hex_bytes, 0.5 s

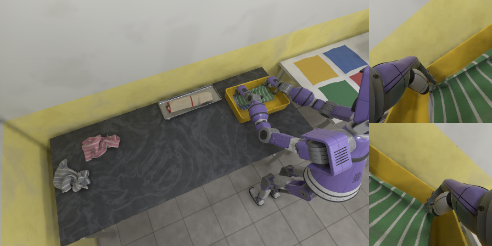R 651 1255 1049, -11 93 34, -32 -36 88, 0, tips 15 42 124, 24 52 126, 4 51 126, -12 47 122. L 429 1253 968, -11 93 34, 32 36 -88, 0, tips 15 -39 124, 24 -50 126, 3 -48 124, -13 -47 122. Base. Camera 1308, 0 87 49, 100 0 0

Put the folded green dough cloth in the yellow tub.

8058208D67A28017FAFFF8008008008008008008008008008008008008007D38D984F806804FFF800800800800800800800800800800800800800800800
